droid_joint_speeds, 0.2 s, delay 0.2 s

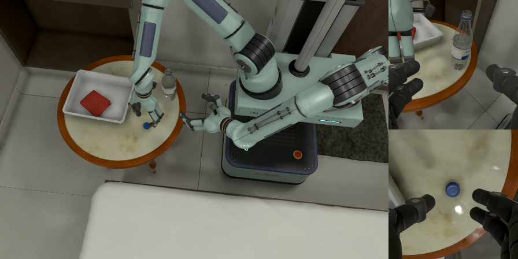R joints -54 -36 -110 126 -85 46 -86, 215 -627 595, 8 -3 -100, 41 91 1, 53, tips 0 -39 177, 15 37 178, -15 37 178. L joints -50 67 5 98 -91 -54 151, 204 -419 710, -59 -66 -47, -78 61 13, 97, tips 0 61 177, 15 -59 178, -15 -59 178. Torso joints 290. Camera 865 -406 1892, -43 -1 -90, -10 99 4

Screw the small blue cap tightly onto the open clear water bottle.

[-0.23, -0.18, -0.22, -0.09, -0.26, 0.07, 0.16, 0.73, 0.000, 0.018, -0.001, 0.000, -0.018, -0.002, 0.000, -0.018, -0.002, 0.00, -0.01, 0.00, 0.00, 0.00, 0.00, 0.01, 0.36, 0.000, 0.000, 0.000, 0.000, 0.000, 0.000, 0.000, 0.000, 0.000, -0.006]
